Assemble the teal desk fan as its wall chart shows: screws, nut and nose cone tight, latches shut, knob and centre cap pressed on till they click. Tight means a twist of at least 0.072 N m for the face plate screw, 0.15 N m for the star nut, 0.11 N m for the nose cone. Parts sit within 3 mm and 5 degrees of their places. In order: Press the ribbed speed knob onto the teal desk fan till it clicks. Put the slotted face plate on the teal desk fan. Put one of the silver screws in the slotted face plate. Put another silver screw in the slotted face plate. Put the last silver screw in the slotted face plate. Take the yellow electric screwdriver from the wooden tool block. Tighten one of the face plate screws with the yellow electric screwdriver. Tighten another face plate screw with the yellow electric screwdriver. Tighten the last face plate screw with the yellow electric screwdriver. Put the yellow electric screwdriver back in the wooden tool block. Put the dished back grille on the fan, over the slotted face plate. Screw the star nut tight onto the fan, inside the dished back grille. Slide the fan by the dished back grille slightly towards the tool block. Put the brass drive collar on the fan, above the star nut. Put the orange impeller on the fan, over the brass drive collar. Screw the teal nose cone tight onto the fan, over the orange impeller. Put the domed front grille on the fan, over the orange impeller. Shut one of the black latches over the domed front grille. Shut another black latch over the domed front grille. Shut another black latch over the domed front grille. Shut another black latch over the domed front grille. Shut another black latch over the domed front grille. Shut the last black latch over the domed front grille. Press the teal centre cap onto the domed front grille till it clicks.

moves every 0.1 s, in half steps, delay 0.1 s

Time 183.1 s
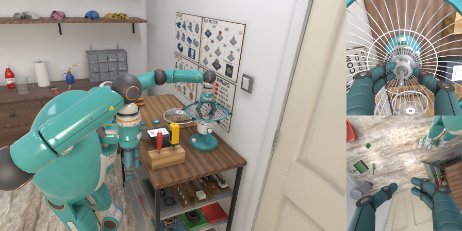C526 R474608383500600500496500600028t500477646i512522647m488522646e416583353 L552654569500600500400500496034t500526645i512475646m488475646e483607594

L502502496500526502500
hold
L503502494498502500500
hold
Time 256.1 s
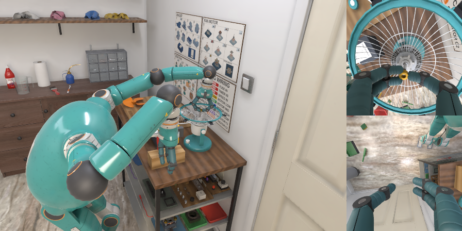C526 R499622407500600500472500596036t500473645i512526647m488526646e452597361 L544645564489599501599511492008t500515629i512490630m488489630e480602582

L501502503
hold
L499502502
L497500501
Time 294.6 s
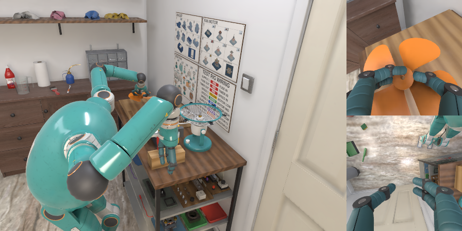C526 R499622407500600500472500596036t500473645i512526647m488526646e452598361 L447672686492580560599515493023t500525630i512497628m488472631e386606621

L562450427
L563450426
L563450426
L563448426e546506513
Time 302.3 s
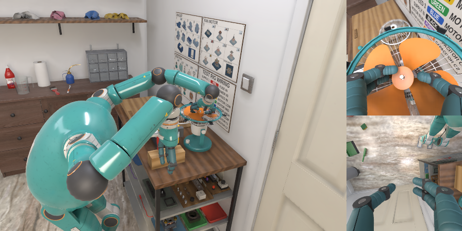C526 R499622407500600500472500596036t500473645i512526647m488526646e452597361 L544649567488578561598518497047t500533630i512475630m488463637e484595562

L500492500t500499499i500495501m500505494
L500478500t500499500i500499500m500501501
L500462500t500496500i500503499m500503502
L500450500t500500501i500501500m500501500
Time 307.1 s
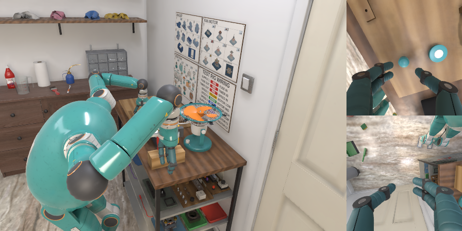C526 R499622407500600500472500596036t500473645i512526647m488526646e452597361 L455685618500600500600500497045t500532646i512469647m488469646e380621621

L499538504e506478500
L498554506e510470502
L497550503e516474502
L500534500e512484502
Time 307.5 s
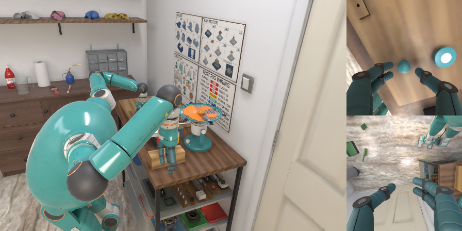C526 R499622407500600500472500596036t500473645i512526647m488526646e452598361 L455694619500600500600500497045t500532646i512469647m488469646e383616622

L500516500e508492501
L500502500
hold
hold
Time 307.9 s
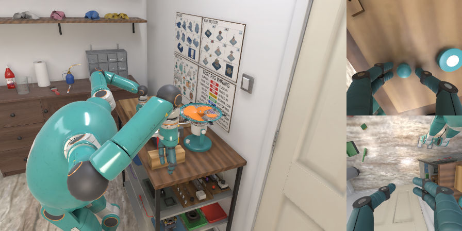C526 R499622407500600500472500596036t500473645i512526647m488526646e452598361 L455696619500600500600500497045t500532646i512469647m488469646e383615622

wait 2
L502498501t500495500i500505500m500504500
Lm500505500
Lt500495500i500505500
Lt500495500i500505500m500505500
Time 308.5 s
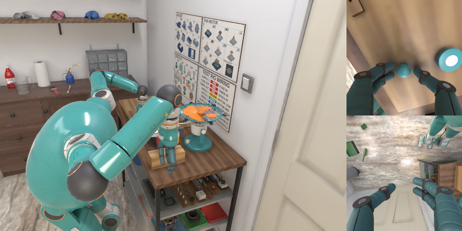C526 R499622407500600500472500596036t500473645i512526647m488526646e452598361 L455696619500600500600500497037t500527646i512474647m488473646e383615622

Lt500495500i500505500m500505500
Lt500495500i500505500m500505500
Lt500495500i500505500m500505500
Lt500495500i500505500m500505500
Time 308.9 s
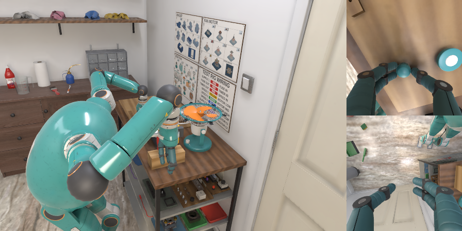C526 R499622407500600500472500596036t500473645i512526647m488526646e452598361 L455696619500600500600500497026t500522646i512479647m488478647e383615622

Lt500499500i500506500m500499500
Lt500496498i500503499m500502499
Lt500491497i500506498m500506498
Lt500489496i500506497m500508498
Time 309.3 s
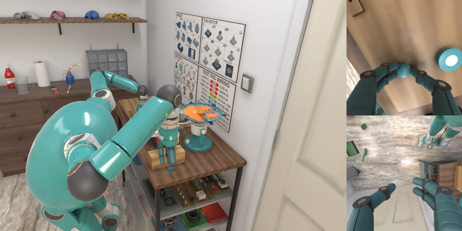C526 R499622407500600500472500596036t500473645i512526647m488526646e452598361 L455696619500600500600500497024t500521646i512480647m488479646e383615622

Lt500492497m500506498
Lt500491497i500507497m500507498
Li500507498
hold
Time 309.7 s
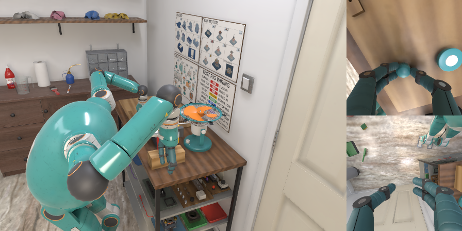C526 R499622407500600500472500596036t500473645i512526647m488526646e452598361 L455696619500600500600500497023t500520645i512481646m488479646e383615622

hold
L506472496
L514444490500496500500
L531426482500478500500
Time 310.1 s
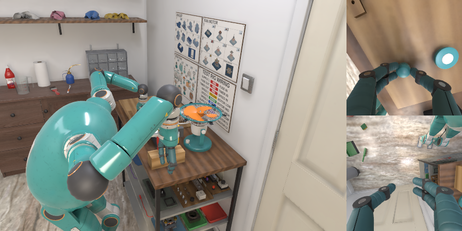C526 R499622407500600500472500596036t500473645i512526647m488526646e452598361 L456690618500600500600500498023t500520645i512481646m488479646e383615622

L547422471500458500500t500490497i500508498m500508498e538494512
L560422465500446500500t500489496i500509497m500509497e558492516
L564424462500440500500t500487495i500510497m500510497
L564426460500440500500
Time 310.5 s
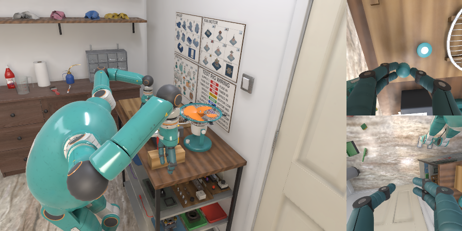C526 R499622407500600500472500596036t500473645i512526647m488526646e452598361 L468673611500600500594500534023t500520645i512481646m488479646e394612624

L564426460500438500500
L566426461500438500500
L566426461500440500500
L566424461500440500500
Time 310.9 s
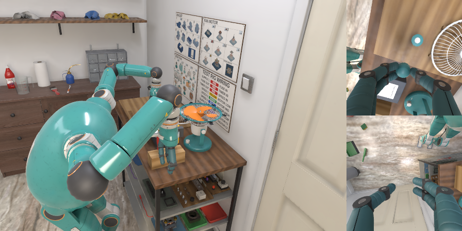C526 R499622407500600500472500596036t500473645i512526647m488526646e452598361 L481657603500600500570500571022t500520645i512481646m488479646e410606625

L564426460500438500500
L568430457500438500500
L570434456500440500500e584460472
L577442455503440499500e585458464
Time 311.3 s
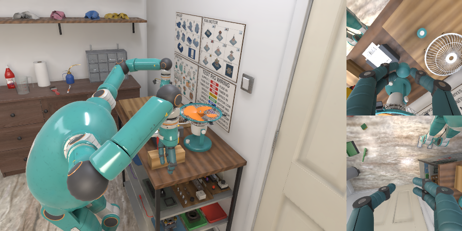C526 R499621407500600500472500596036t500473645i512526647m488526646e452598361 L496642594500600500532500595022t500520645i512481646m488479646e428599621

L583454450503438499500e585462457
L584472449500440500500e584470453
L589478446501440498500e585472445
L589484446501440498500e583476440
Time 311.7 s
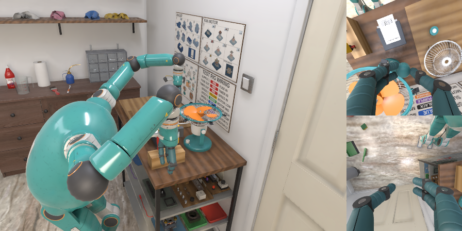C526 R499622407500600500472500596036t500473645i512526647m488526646e453598361 L514634583499600500487500599022t500520645i512481646m488479646e447592610

L589486446501440498500
L586486447501442498500
L581490450501446498500
L573490455501452498500
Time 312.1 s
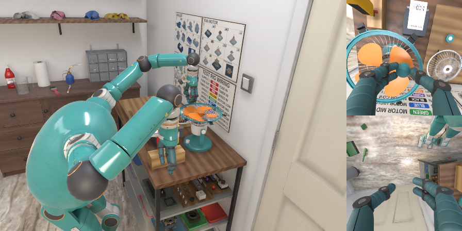C526 R499622407500600500472500596036t500473645i512526647m488526646e452597361 L533631571499600500447499585022t500520645i512481646m488479646e464589595

L561494463501460498500
L545502472501472498500
L531510482501484498500
L515510493501492498500
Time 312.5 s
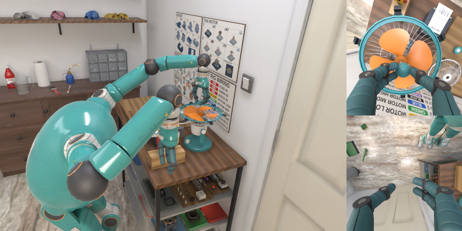C526 R499622407500600500472500596036t500473645i512526647m488526646e452597361 L543631565499600500430499571022t500520645i512481646m488479646e473590584

L504504500
hold
hold
L500518500501488498500
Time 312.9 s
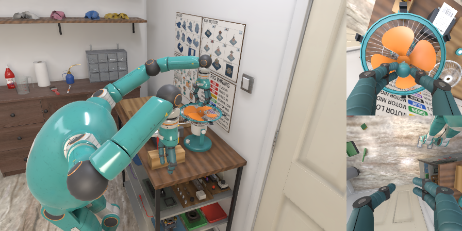C526 R499622407500600500472500596036t500473645i512526647m488526646e452597361 L544632565500600500429500570022t500520645i512481646m488479646e473590584

L500536500501478498500
L499538502500480500500
L500526500498490499500
L498514499
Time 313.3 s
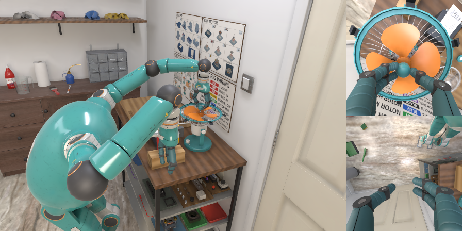C526 R499622407500600500472500596036t500473645i512526647m488526646e452597361 L544639565500600500420500561022t500520645i512481646m488479646e473592586

hold
hold
hold
L500502500
L502506501
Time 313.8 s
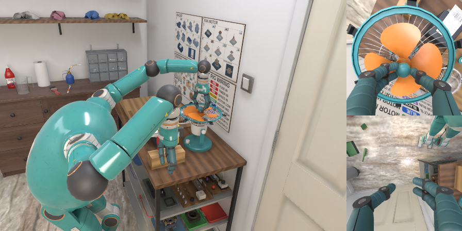C526 R499622407500600500472500596036t500473645i512526647m488526646e452597361 L543639565501600500420501561022t500520645i512481646m488479646e473592587

L502508501
L500508500
hold
hold
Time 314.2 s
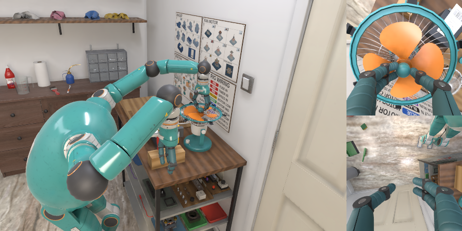C526 R499622407500600500472500596036t500473645i512526647m488526646e452597361 L543641565500600500420500561022t500519645i512481646m488479646e473593587

hold
L500504500
L500506500
L500506500
hold
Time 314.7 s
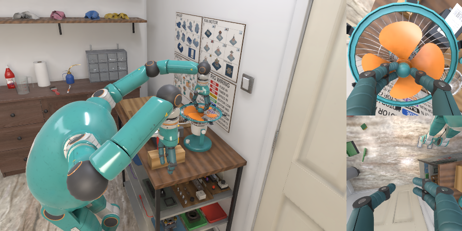C526 R499622407500600500472500596036t500473645i512526647m488526646e452597361 L543642565501600500420500561022t500520645i512481646m488479646e473593588

hold
hold
L502500501
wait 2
L502500501502544501500
L502500501502590501500
